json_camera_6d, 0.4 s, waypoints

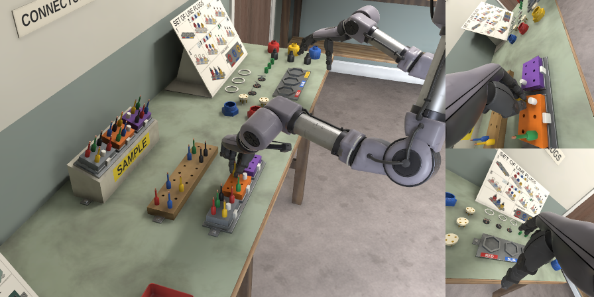R 319 -310 1605, -19 73 65, -74 -54 39, 96, tips 15 -12 123, 26 105 124, 5 106 125, -16 106 122, -40 102 103. L 37 60 1229, -22 82 53, 17 57 -81, 1, tips 14 -38 124, 21 -53 125, 5 -56 124, -12 -43 56, -28 -40 51. Base. Camera 786, 0 -83 -56
{"right": {"position": [0.319, -0.310, 1.605], "rotation": [-0.643, 0.409, -0.647, -0.742, -0.543, 0.394], "gripper": 0.096, "thumb": [0.015, -0.012, 0.123], "index": [0.026, 0.105, 0.124], "middle": [0.005, 0.106, 0.125], "ring": [-0.016, 0.106, 0.122], "little": [-0.040, 0.102, 0.103]}, "left": {"position": [0.037, 0.060, 1.229], "rotation": [0.959, 0.089, 0.269, 0.174, 0.567, -0.805], "gripper": 0.001, "thumb": [0.014, -0.038, 0.124], "index": [0.021, -0.053, 0.125], "middle": [0.005, -0.056, 0.124], "ring": [-0.012, -0.043, 0.056], "little": [-0.028, -0.040, 0.051]}, "base": [0.000, 0.000, 0.000]}

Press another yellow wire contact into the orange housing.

{"right": {"position": [0.322, -0.310, 1.605], "rotation": [-0.643, 0.407, -0.649, -0.743, -0.538, 0.398], "gripper": 0.096, "thumb": [0.015, -0.012, 0.123], "index": [0.026, 0.105, 0.124], "middle": [0.005, 0.106, 0.125], "ring": [-0.016, 0.106, 0.122], "little": [-0.040, 0.102, 0.103]}, "left": {"position": [0.043, 0.074, 1.233], "rotation": [0.963, 0.076, 0.259, 0.175, 0.554, -0.814], "gripper": 0.000, "thumb": [0.019, -0.072, 0.106], "index": [0.019, -0.035, 0.117], "middle": [0.005, -0.039, 0.116], "ring": [-0.012, -0.042, 0.056], "little": [-0.028, -0.041, 0.050]}, "base": [0.000, 0.000, 0.000]}
